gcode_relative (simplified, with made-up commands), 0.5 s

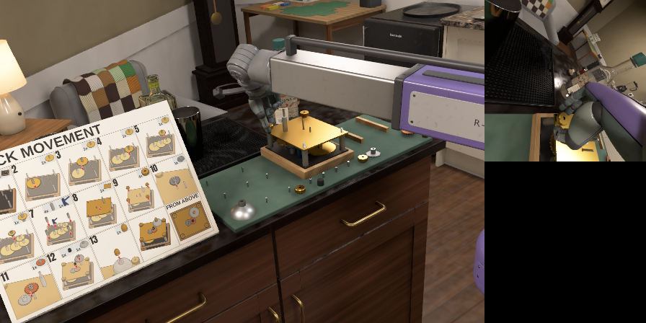R 747 374 101, -6 -20 -98, 96 -27 -1, 30, tips 15 25 122, 24 71 123, 6 70 123, -8 31 77, -18 32 68. Base. Camera -412 626 599, 88 -13 -45, -21 -97 -12

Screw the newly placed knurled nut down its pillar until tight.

G91 G1 X-0.6 Y-0.1 Z0.8 A0.1 B-0.3 C41.7 S18.1
M100 (thumb) 0.0 4.9 0.0
M100 (index) 0.0 -7.5 0.1
M100 (middle) 0.0 -7.3 0.0
M100 (little) -0.1 0.7 2.4
